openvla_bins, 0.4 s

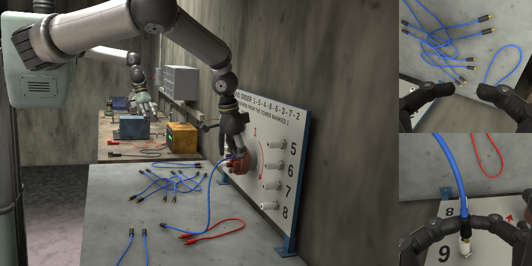R 116 74 1043, 18 94 30, -27 -25 93, 7, tips 0 -14 129, 23 77 145, 0 11 131, -23 77 145. L -253 -57 1664, 23 97 -5, -26 11 96, 24, tips 0 22 129, 23 -103 129, 0 -20 130, -23 -103 129. Base. Camera 602, 6 -97 -23

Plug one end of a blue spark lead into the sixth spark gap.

147 152 135 128 128 128 0 128 127 129 128 128 128 128 129 130 128 129 128 128 128 128 128 128 128 48 128 128 128 128 128 128 128 128 128 128 128 128 128 128 128
